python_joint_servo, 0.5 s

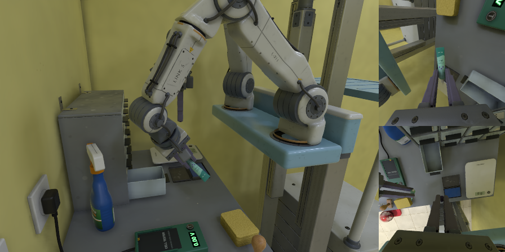R joints -30 8 122 0 51 -136, 565 -22 252, 0 0 -100, -24 -97 0, 8. L joints 4 38 112 26 68 -92, 566 107 150, -50 -45 -74, 75 20 -63, 17. Torso joints 731. Camera 719 700 461, -24 -92 -31, -97 25 1
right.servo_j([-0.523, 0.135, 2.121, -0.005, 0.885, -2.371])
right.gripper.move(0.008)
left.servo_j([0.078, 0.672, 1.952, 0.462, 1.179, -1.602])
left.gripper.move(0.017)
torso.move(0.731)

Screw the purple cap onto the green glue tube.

right.servo_j([-0.620, 0.232, 1.836, 0.002, 1.076, -2.602])
right.gripper.move(0.000)
left.servo_j([0.144, 0.726, 1.824, 0.538, 1.358, -2.051])
left.gripper.move(0.016)
